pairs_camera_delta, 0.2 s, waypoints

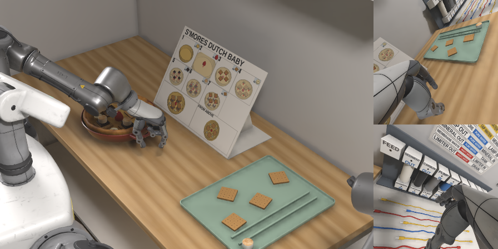R 448 271 1224, 1 82 57, 97 -15 19, 104, tips 9 -10 133, 25 112 135, 7 113 135, -11 113 131. L -105 59 1777, 1 82 57, -100 2 -1, 22, tips 14 -25 134, 17 -78 136, 6 -47 80, -11 -43 72. Base. Camera 1163, -1 -82 -57

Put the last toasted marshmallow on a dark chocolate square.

R: position x=+0 y=+0 z=+0 rotation rx=+0.1 ry=+0.0 rz=+0.0 | L: position x=+35 y=+26 z=-36 rotation rx=-0.1 ry=-1.4 rz=-1.5 grip=+1 thumb thumb_x=+0 thumb_y=+1 thumb_z=+0 index index_x=+0 index_y=+0 index_z=+0 middle middle_x=+0 middle_y=+0 middle_z=+0 ring ring_x=+0 ring_y=+0 ring_z=-1 | base forward=+0 left=+0 turn_left=+0.0
